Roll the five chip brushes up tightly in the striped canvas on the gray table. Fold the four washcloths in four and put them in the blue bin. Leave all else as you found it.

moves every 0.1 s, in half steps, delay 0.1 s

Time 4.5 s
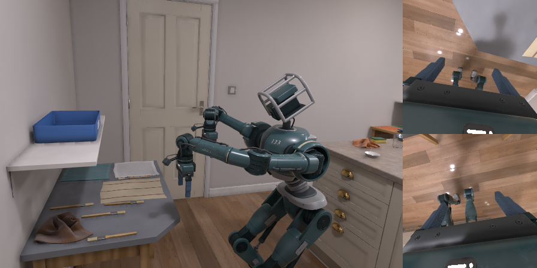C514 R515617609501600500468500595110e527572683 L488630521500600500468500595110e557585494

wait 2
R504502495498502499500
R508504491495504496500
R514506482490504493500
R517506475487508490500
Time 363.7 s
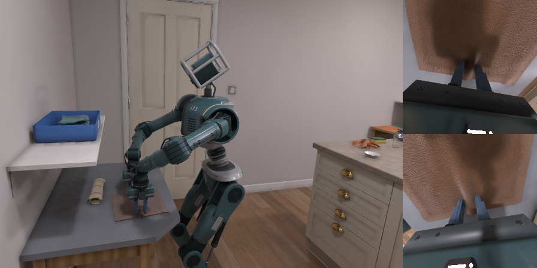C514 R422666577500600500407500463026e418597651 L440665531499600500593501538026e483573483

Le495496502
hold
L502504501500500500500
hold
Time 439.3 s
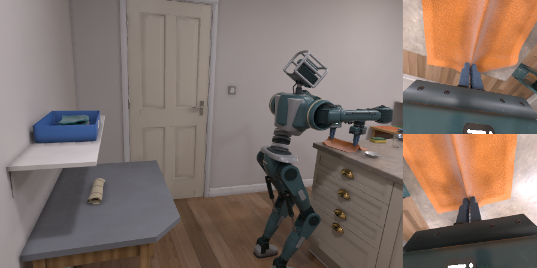C514 R766621699500600500591500541004e754555625 L746620744500600500409500459004e705550804

hold
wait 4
R498482499 L500482500
R498464499 L500462500
R500454500 L500452500
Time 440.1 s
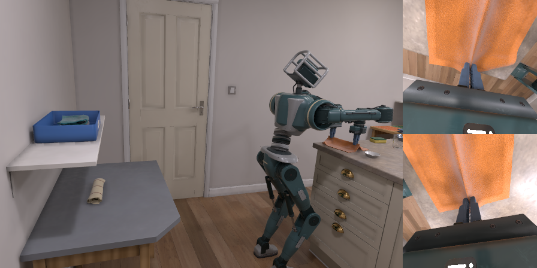C514 R766619699500600500591500541004e754555625 L746618744500600500409500459004e704550804

R500454500 L500454500
R500454500 L500456500
R500456500 L500456500
R498456499 L500454500e495474496
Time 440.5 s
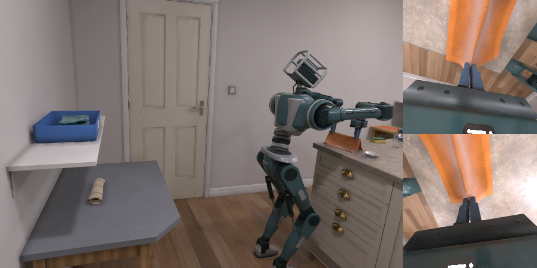C514 R766609699500600500591500541004e754551624 L746608744500600500409500459004e703546805

R498456499 L500454500e496474494
R496456500500502500500 L501456503502502501500e495478496
R494456499500504500500 L500458504502504501500e494482498
R493458501500506500500 L500458504500506500500e494482499
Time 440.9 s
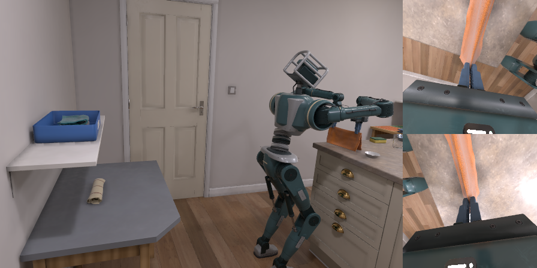C514 R766599699500600500592500540004e753547624 L746598744500600500408500460004e702541804

R491460501500506500500 L500458504500506500500e494482499
R486464498500510500500 L503462503500510500500
R480468496499514502500 L501468503500514500500
R476470494499514502500 L499470502500514500500
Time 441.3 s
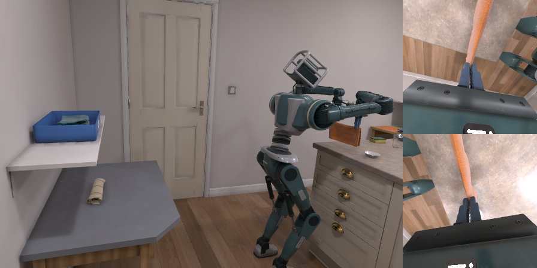C514 R763591699500600500594500534004e752542624 L747590745500600500406500466004e701537804

R478472495500514500500 L498472504500514500500
R486482498 L498482504
hold
R500500500 L502500501
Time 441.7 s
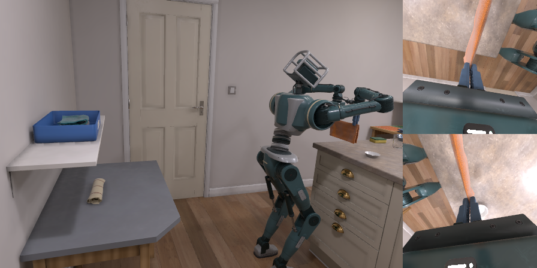C514 R759586698500600500596500527004e751539623 L746585746500600500404500473004e700536804

hold
hold
hold
L500500500500502500500
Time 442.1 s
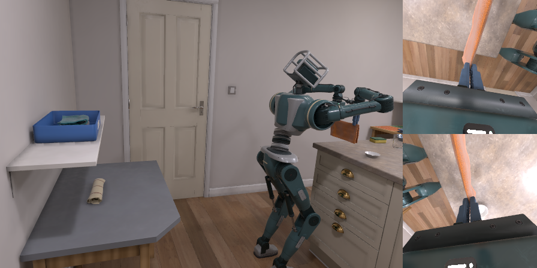C514 R760586698500600500596500527004e751539623 L747585746500600500404500473004e700536804

hold
hold
hold
hold
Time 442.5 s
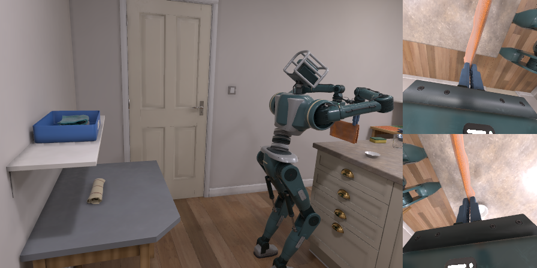C514 R760586698500600500596500527004e751539623 L747585746500600500404500473004e700536804

hold
hold
hold
R500500500500502500500
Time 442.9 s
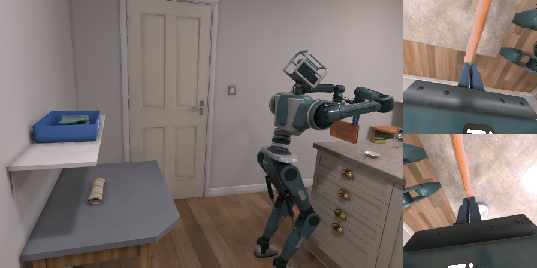C514 R760586698500600500596500527004e751539623 L747585746500600500404500473004e700536804

hold
hold
hold
hold
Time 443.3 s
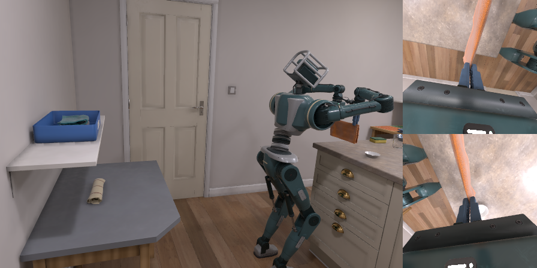C514 R760586698500600500596500527004e751539623 L747585746500600500404500473004e700536804

hold
hold
hold
hold
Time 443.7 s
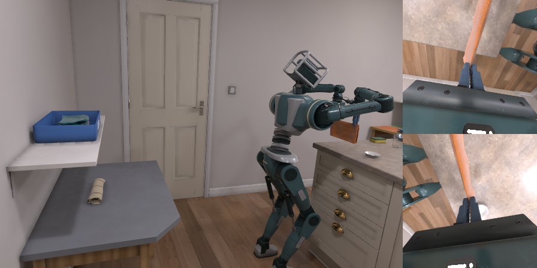C514 R760586698500600500596500527004e751539623 L747585746500600500404500473004e700536804

hold
hold
hold
hold
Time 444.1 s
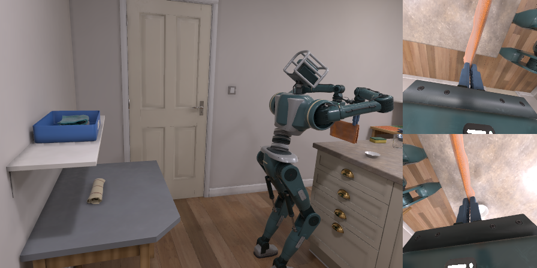C514 R760586698500600500596500527004e751539623 L747585746500600500404500473004e700536804

hold
hold
hold
R543488512e501492518 L541490511
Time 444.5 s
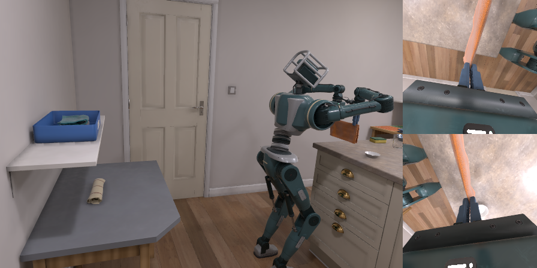C514 R760586698500600500596500527004e751539623 L747585746500600500404500473004e700536804

R566480519e503488529 L565482517
R488486497 L488488497
R388498468 L389496470e461482531
R429496478 L430494481
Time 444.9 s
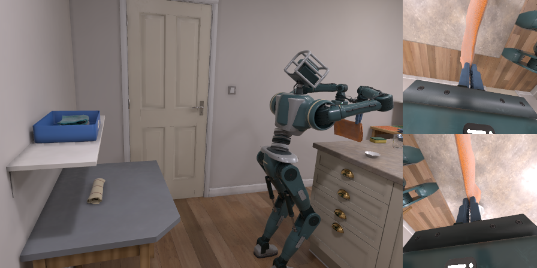C514 R761584698499600500596501527004e751538626 L748583746500600500404500473004e702535802

R562496518 L562498518
R597506528 L595508527
R481508494e496496490 L480508496e491494507
R384498466e484486456 L385496469e461482529
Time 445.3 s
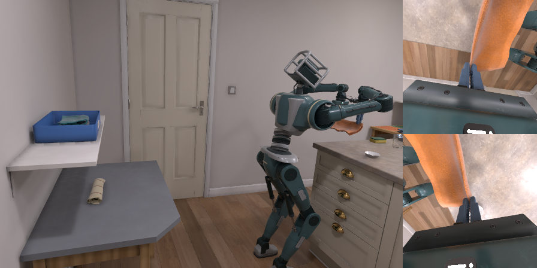C514 R766585700498600500596502526004e751539626 L753583748498600499404498473004e702536802

R439502480e492496477 L437502484
R539518510e506510511 L538518512
R560520517 L560520517
R524506506 L521506507
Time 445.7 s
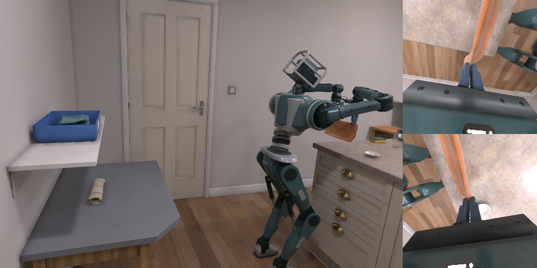C514 R757585697500600500596500527004e750538622 L744584745500600500404500473004e699535804

L494494498
R496498500
hold
L502502501
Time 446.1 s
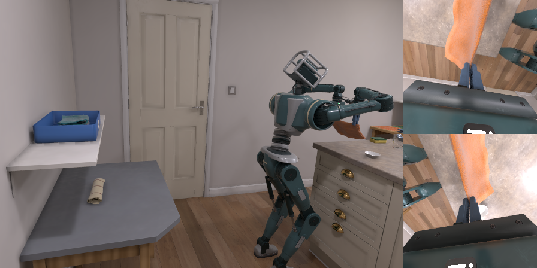C514 R760586698500600500596500527004e750539623 L747585746500600500404500473004e700535804

hold
hold
hold
hold
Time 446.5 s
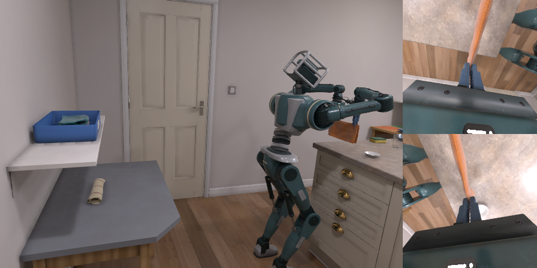C514 R760586698500600500596500527004e750539623 L747585746500600500404500473004e700535804

hold
hold
hold
hold
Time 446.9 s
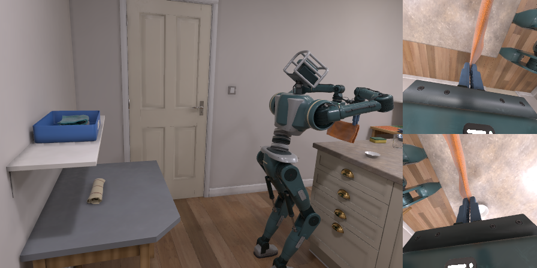C514 R759586698500600500596500527004e750539623 L747585746500600500404500473004e700535804

hold
hold
hold
hold
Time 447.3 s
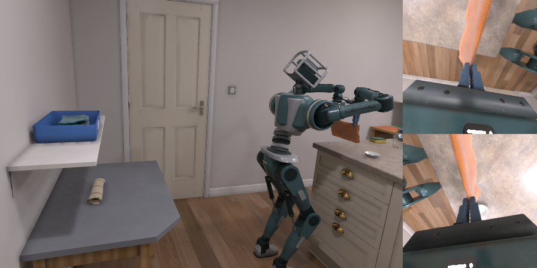C514 R760586698500600500596500527004e750539623 L747585746500600500404500473004e700535804

hold
hold
hold
hold
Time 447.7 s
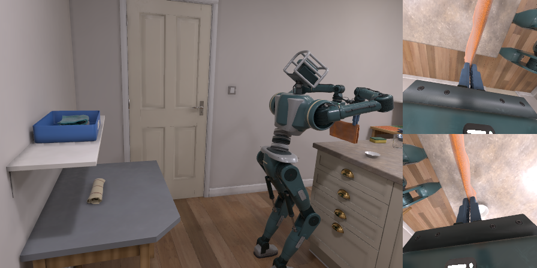C514 R760586698500600500596500527004e750539623 L747585746500600500404500473004e700535804

hold
hold
hold
hold
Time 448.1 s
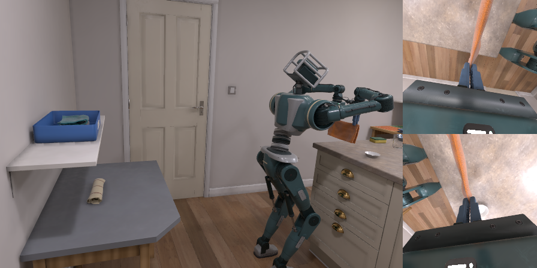C514 R760586698500600500596500527004e750539623 L747585746500600500404500473004e700535804

hold
hold
hold
hold
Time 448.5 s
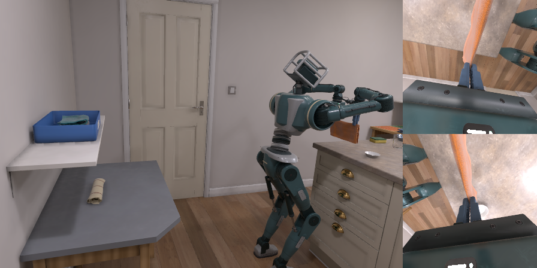C514 R760586698500600500596500527004e750539623 L747585746500600500404500473004e700535804

hold
hold
hold
hold
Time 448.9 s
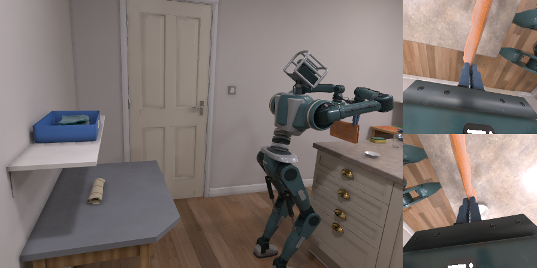C514 R760586698500600500596500527004e750539623 L747585746500600500404500473004e700535804

hold
hold
hold
hold
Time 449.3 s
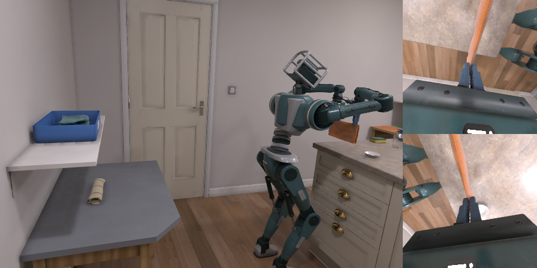C514 R760586698500600500596500527004e750539623 L747585746500600500404500473004e700535804

hold
hold
hold
hold
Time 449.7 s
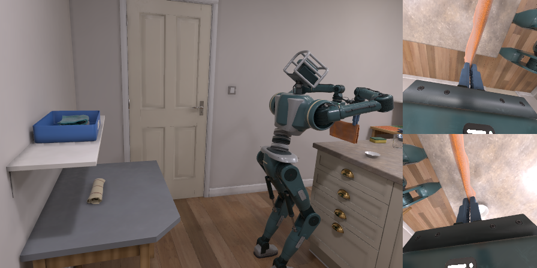C514 R760586698500600500596500527004e750539623 L747585746500600500404500473004e700535804

hold
hold
hold
hold
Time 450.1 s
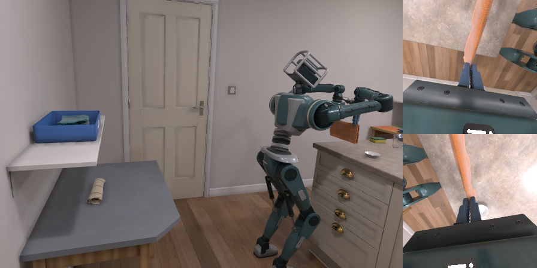C514 R760586698500600500596500527004e750539623 L747585746500600500404500473004e700535804

hold
hold
hold
R552466516 L551466513
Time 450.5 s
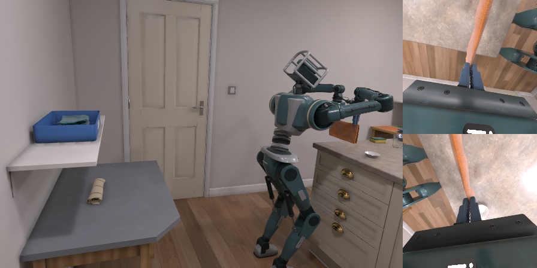C514 R760586698500600500596500527004e750539623 L747585746500600500404500473004e700535804

R583440524 L584440523
R510470502 L512470503e501486492
R406518471 L406518475e467492532
R356536456 L354536460e455498544
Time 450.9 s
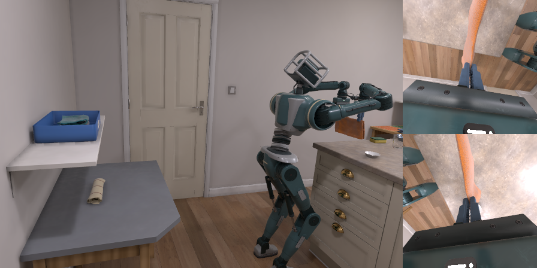C514 R764581699499600500596501527004e751537628 L752579747500600500404500473004e702533800

R444512483 L442512484
R571482522e505494528 L571482522
R644462544e512490564 L646464540
R578480522e507494535 L578482522
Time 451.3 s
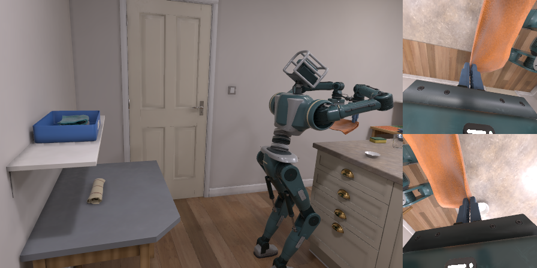C514 R762581699499600500596501527004e750537623 L749579746500600500404499473004e699533803

R450514485e495502476 L449512487
R365536460e486504440 L364534462
R400526470 L399524472
R524494506 L523494508
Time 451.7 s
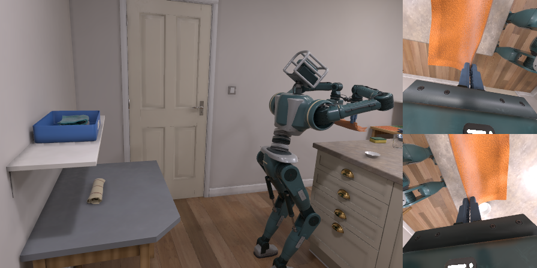C514 R751583696501600500596499527004e749537622 L738582743501600500404501474004e698533804

R624466535 L622470535e538498462
R620468536 L619472533e537496459
R502500501 L502500501e500500500
R390528468 L391526469e465500535
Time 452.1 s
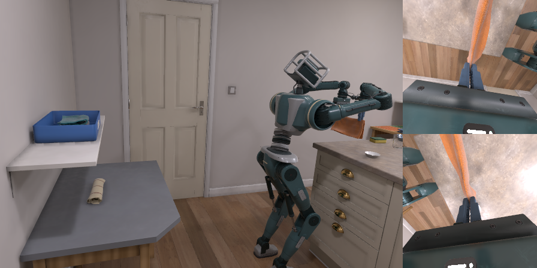C514 R769579701498600500596502526004e751536628 L755578748499600499404499473004e703533800

R396534469 L397532471
R491530496 L492530499
R550524515 L550524515
R539512510 L538514512
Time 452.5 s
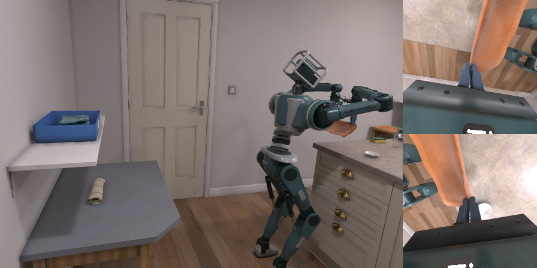C514 R757586697500600500596500527004e750538622 L744584745500600500404500473004e698534805

R508500501
hold
hold
R502502501
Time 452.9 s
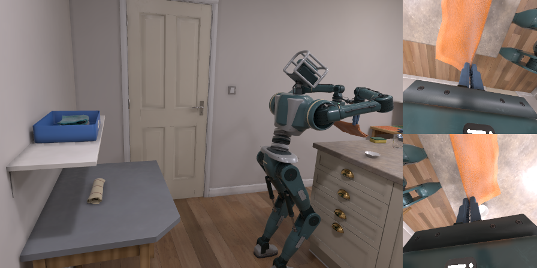C514 R759586698500600500596500527004e751539623 L746585746500600500404500473004e700536804

hold
hold
hold
L499498497
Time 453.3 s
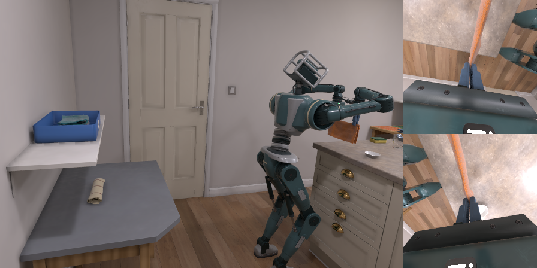C514 R760586698500600500596500527004e751539623 L747585746500600500404500473004e700536804

hold
hold
hold
hold
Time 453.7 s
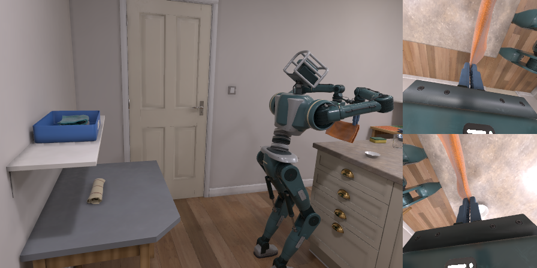C514 R760586698500600500596500527004e751539623 L746585746500600500404500473004e700536804

hold
hold
hold
hold
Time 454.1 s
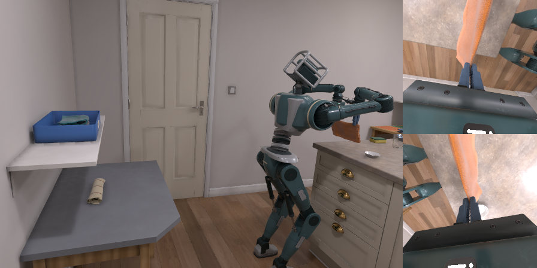C514 R760586698500600500596500527004e751539623 L746585746500600500404500473004e700536804

hold
hold
hold
hold
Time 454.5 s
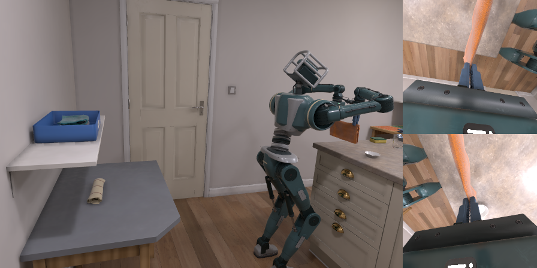C514 R760586698500600500596500527004e751539623 L746585746500600500404500473004e700536804

hold
hold
hold
hold
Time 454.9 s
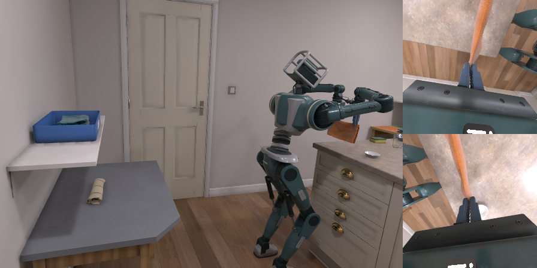C514 R760586698500600500596500527004e751539623 L746585746500600500404500473004e700536804

hold
hold
hold
hold
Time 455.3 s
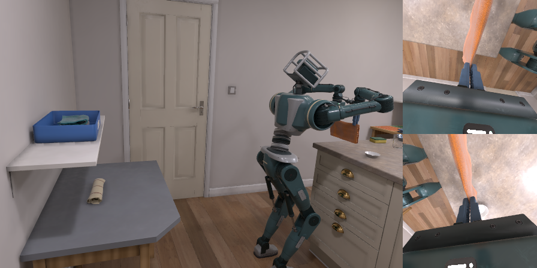C514 R760586698500600500596500527004e751539623 L746585746500600500404500473004e700536804

hold
hold
hold
hold
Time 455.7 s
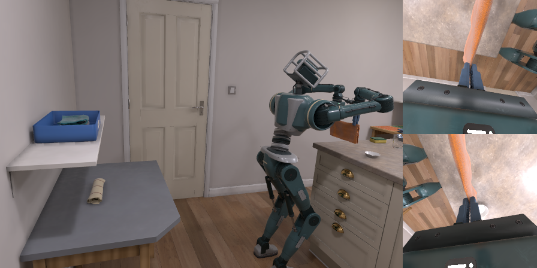C514 R760586698500600500596500527004e751539623 L746585746500600500404500473004e700536804

hold
hold
hold
hold
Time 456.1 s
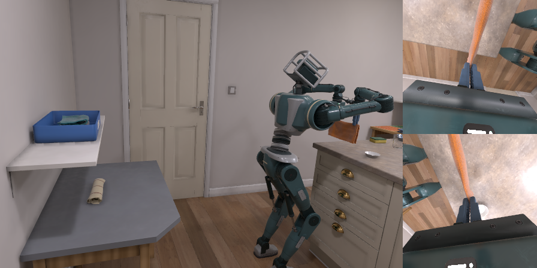C514 R760586698500600500596500527004e751539623 L746585746500600500404500473004e700536804

hold
hold
hold
hold
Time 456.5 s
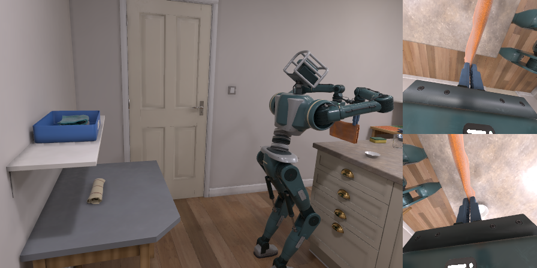C514 R760586698500600500596500527004e751539623 L746585746500600500404500473004e700536804

hold
hold
hold
hold
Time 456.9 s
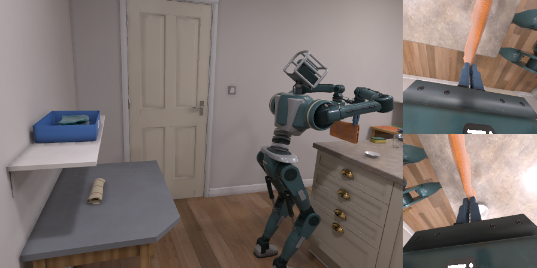C514 R760586698500600500596500527004e751539623 L746585746500600500404500473004e700536804

hold
hold
hold
hold
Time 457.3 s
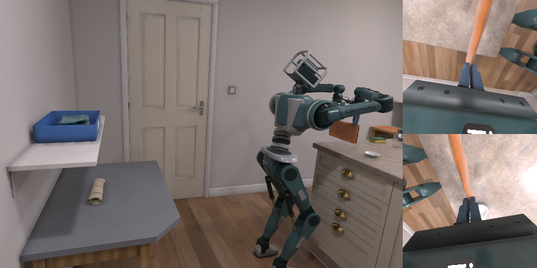C514 R760586698500600500596500527004e751539623 L746585746500600500404500473004e700536804

hold
hold
hold
hold
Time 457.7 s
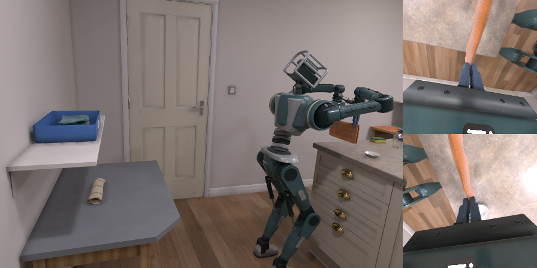C514 R760586698500600500596500527004e751539623 L746585746500600500404500473004e700536804

hold
hold
hold
hold
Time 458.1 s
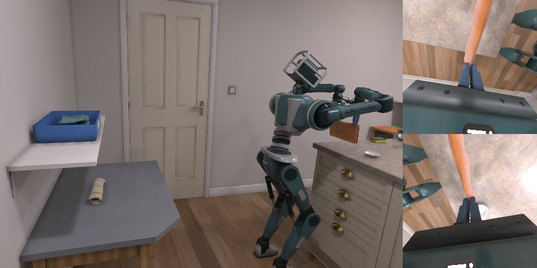C514 R760586698500600500596500527004e751539623 L746585746500600500404500473004e700536804

hold
hold
hold
hold
